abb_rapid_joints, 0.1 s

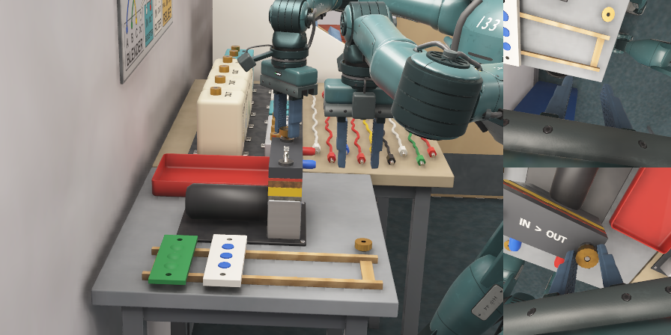R joints 98 34 -95 106 -84 88 33, 428 -107 165, 0 0 -100, 62 -78 0, 29. L joints 99 49 -86 132 -78 94 -7, 318 157 202, 0 0 -100, -100 0 0, 39. Torso joints 394. Base. Camera 432 1359 626, 4 -94 -35, -100 -5 1
T_ROB_R: MoveAbsJ [97.8,34.1,-95.0,106.4,-83.9,87.6,33.2], vmax, fine, tool0;
T_ROB_R: g_MoveTo 28.8;
T_ROB_L: MoveAbsJ [99.0,49.4,-85.9,132.0,-78.0,94.0,-6.8], vmax, fine, tool0;
T_ROB_L: g_MoveTo 38.9;
Set_torso [393.6];
Set_base [0.0,0.0,0.0];

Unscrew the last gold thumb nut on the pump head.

T_ROB_R: MoveAbsJ [96.8,34.4,-93.7,106.7,-84.5,88.5,7.7], vmax, fine, tool0;
T_ROB_R: g_MoveTo 0.0;
T_ROB_L: MoveAbsJ [99.1,49.4,-85.9,132.0,-78.0,94.1,-6.7], vmax, fine, tool0;
Set_base [-0.2,0.0,0.0];
